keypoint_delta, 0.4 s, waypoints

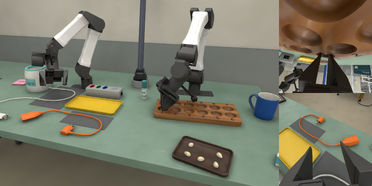R -382 337 848, 28 54 -79, -90 -14 -42, 75. L 105 432 782, -64 77 -5, 8 0 -100, 19. Camera 457, 0 42 91, 100 1 0

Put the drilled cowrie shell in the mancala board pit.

L514451503503501487501501513
